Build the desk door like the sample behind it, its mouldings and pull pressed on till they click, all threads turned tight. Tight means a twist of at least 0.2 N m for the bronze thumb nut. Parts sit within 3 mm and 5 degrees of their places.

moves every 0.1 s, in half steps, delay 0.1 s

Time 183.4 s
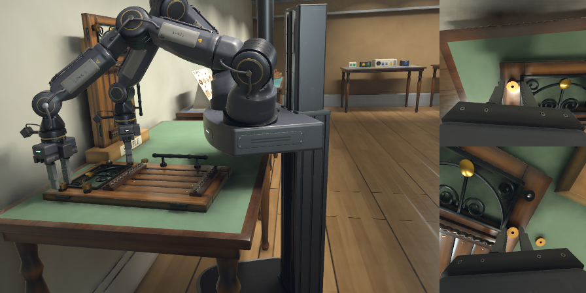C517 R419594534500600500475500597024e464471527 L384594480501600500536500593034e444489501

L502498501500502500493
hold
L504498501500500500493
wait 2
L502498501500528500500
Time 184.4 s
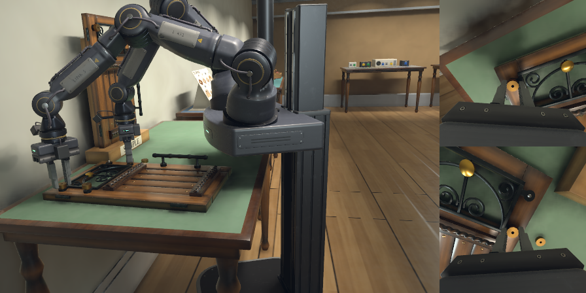C517 R419594534500600500475500597024e464471527 L384594480500600500573500569024e444487498

L502498501500612500500
L501498502500614500504
L502498501500610500500
L502498501500608500504
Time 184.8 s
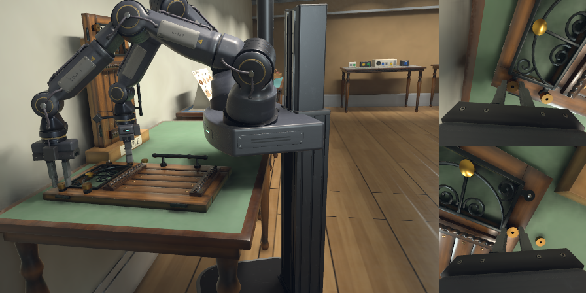C517 R419594534500600500475500597024e464471527 L384594480500600500600500492024e444485491

L502498501500612500504
L502498501500614500500
L500498500500612500500
L502498501500612500504
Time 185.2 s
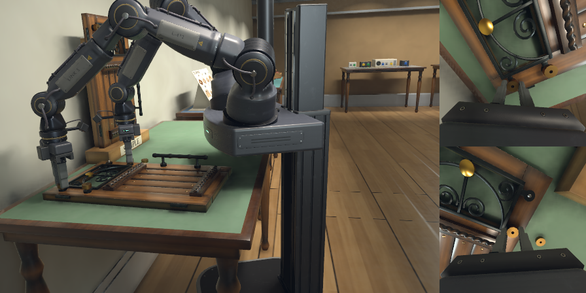C517 R419594534500600500475500597024e464471527 L384594480500600500564500423024e444484484

L502498501500610500504e499506477
L502498501500610500500
L502498501500612500500
L502498501500612500504
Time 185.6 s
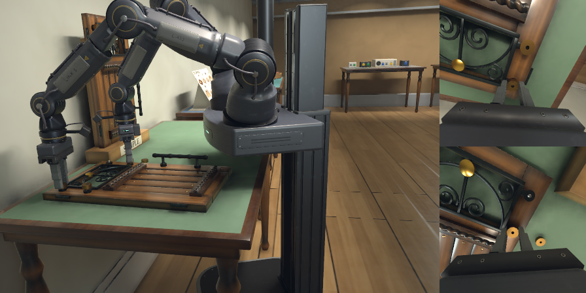C517 R419594534500600500475500597024e464471527 L384594480500600500487500401024e444484478

L502498501498614499504
L502498501500610500500
L502498501500612500500
L502498501500610500504
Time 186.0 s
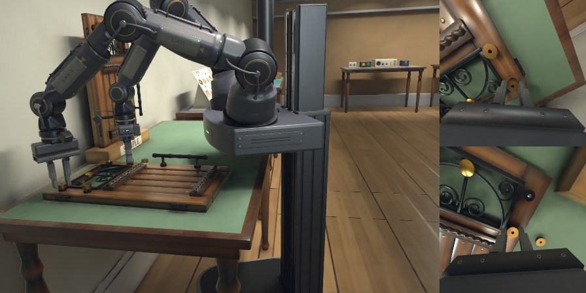C517 R419594534500600500475500597024e464471527 L384594480500600500418500442024e445486471

L501498502500612500504
L501498502500612500500
L502498501500610500500
L500498500500612500504
